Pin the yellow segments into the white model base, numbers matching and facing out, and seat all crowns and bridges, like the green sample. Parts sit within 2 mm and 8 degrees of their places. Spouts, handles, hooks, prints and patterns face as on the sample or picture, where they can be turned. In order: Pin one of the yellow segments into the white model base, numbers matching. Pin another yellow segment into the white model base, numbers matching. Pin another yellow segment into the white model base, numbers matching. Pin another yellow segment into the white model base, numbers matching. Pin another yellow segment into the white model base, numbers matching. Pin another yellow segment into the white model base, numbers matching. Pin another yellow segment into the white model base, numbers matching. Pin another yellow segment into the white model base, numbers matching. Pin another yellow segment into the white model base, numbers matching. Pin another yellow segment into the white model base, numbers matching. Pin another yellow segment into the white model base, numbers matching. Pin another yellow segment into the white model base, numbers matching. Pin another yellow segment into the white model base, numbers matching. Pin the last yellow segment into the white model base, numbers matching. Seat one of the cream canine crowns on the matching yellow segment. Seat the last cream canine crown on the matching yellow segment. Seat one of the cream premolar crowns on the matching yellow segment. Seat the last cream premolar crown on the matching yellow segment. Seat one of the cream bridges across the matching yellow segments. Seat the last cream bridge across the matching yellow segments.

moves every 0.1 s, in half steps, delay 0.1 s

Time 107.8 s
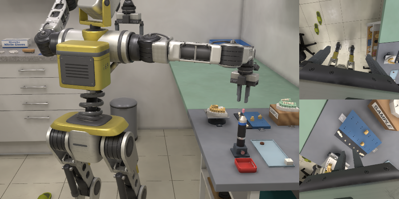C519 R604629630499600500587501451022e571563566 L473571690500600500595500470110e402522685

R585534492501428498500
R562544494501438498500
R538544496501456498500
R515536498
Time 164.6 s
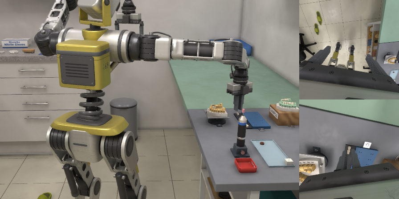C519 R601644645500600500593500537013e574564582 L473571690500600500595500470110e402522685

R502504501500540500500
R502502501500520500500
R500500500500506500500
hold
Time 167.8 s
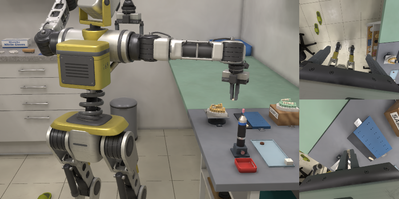C519 R593629641500600501583500445009e572562572 L473571690500600500595500470110e402522685

R427496464498576499500e484510452 Le500506500
R436506468500566500500
R450514476499552502500
R473522486499530502500
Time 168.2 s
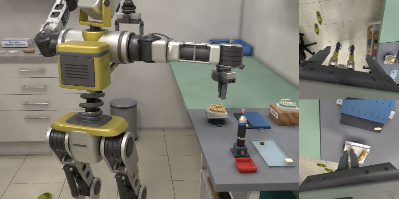C519 R578627633501600501542500409009e569563562 L473570690500600500595500470110e402523685

R492520498
R500512500
hold
hold
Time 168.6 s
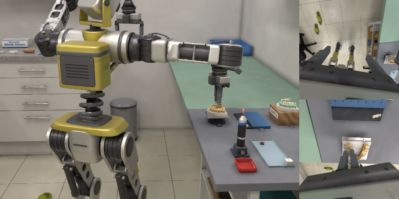C519 R575631632500600500529500404009e569563560 L473571690500600500595500470110e402523685

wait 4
R500502500
R500506500
R500508500
R500506500
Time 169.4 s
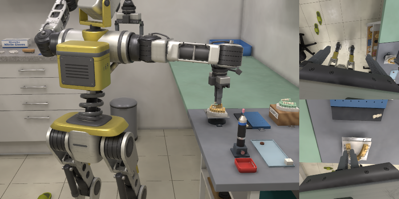C519 R575631631500600500530500405009e569563561 L473571690500600500595500470110e402523685

R500504500
hold
R500504500
hold
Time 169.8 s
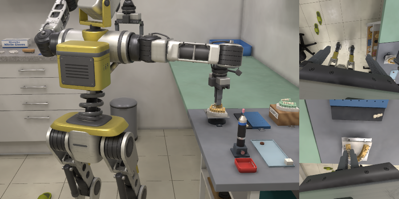C519 R575632631500600500530500405009e569563561 L473571690500600500595500470110e402523685

R500506500
R500508500
R500510500
R500510500
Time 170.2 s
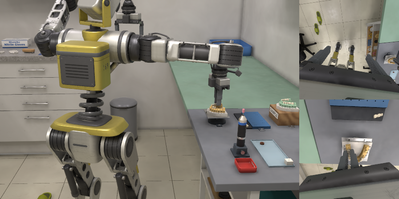C519 R575633631500600500530500405009e569563561 L473571690500600500595500470110e402523685

R500500500
hold
hold
hold
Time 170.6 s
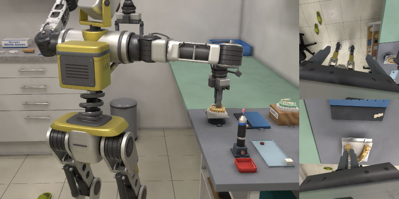C519 R575633631500600500530500405009e569563561 L473571690500600500595500470110e402523685

hold
hold
R500500500500500500505
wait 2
R500492500
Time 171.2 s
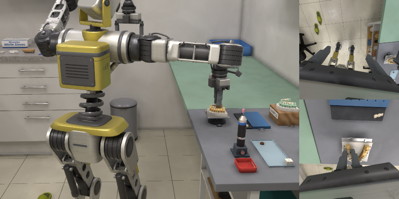C519 R575633631500600500530500405014e569563561 L473571690500600500595500470110e402523685

R500482500
R515478490500480500500
R531482475500456500500
R547490465500438500500
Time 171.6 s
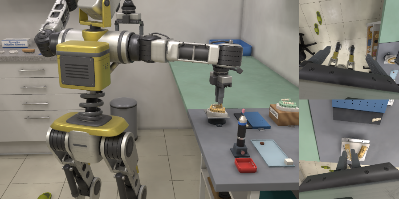C519 R577630630500600500540500408014e568563560 L473571690500600500595500470110e402523685

R555496459500430500500
R557500457500426500500
R555502457500424500500e491502481
R555510459500424500500e493504486
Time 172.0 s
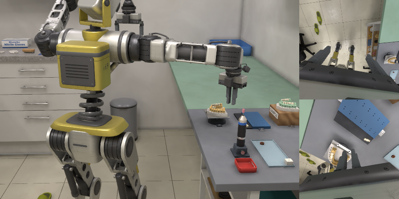C519 R589629621500600500581500441014e566562554 L473571690500600500595500470110e402523685

R554520461500426500500e496502491
R547532463500426500500e499502498 Le499500502
R542544468500426500500
R530548479501434498500
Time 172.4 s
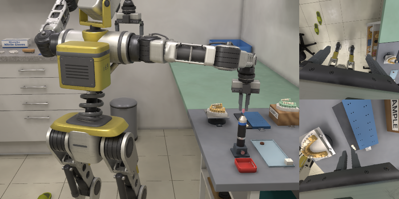C519 R600634613499600500600501493014e564563552 L473570690500600500595500470110e402523685

R516546488501444498500
R505536495500466500500
R501526498500488500500
R500514500
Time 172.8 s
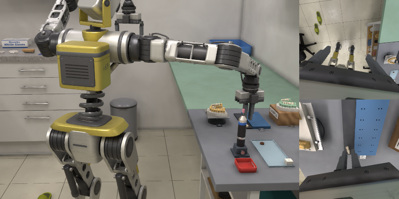C519 R603644610499600500596501527014e566562554 L473571690500600500595500470110e402523686

hold
hold
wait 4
R496510499
R492520498
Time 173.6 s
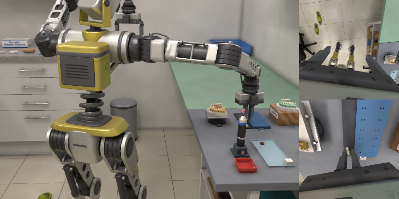C519 R603645610500600500596500527014e566562555 L473571690500600500595500470110e402523686

R494520500
R498514499
R500510500
R500506500
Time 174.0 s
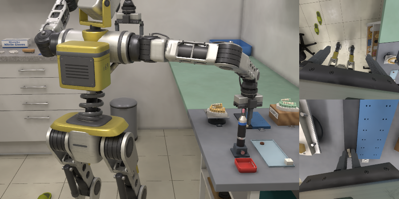C519 R602648610500600500596500527014e566562556 L473571690500600500595500470110e402523686

hold
hold
R500500500500500500495
hold
hold
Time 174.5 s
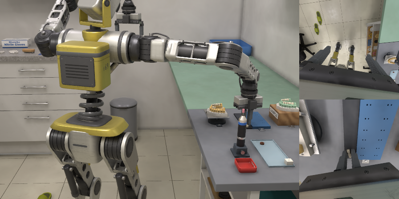C519 R602649610500600500596500527014e567562556 L473571690500600500595500470110e402523686

R500500500500500500497
hold
hold
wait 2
R500490500
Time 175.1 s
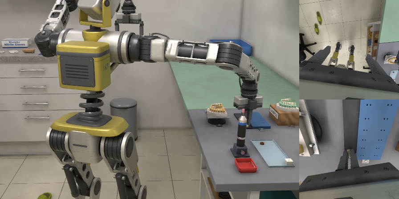C519 R602649610500600500596500527009e567562556 L473571690500600500595500470110e402523686

R500478500500504500500
R498466501500528500500
R495456503500554500500e492502483
R489450503500572500500e488504482
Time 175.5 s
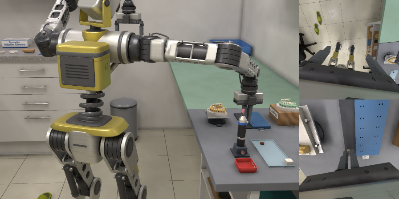C519 R602644610500600500599500513009e566562554 L473571690500600500595500470110e402523686

R484448506500580500500e486504482
R475450508498584499500e492500485
R468454510498584499500e493500488
R461462514500584500500e494500490
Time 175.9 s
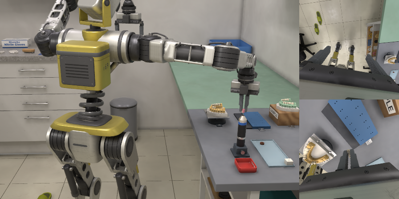C519 R597632612500600500589500454009e563562550 L473571690500600500595500470110e402523686

R456470517500584500500e494500490
R450484518499584502500e497500495
R447494519500584500500e499500498
R445500519500584500500
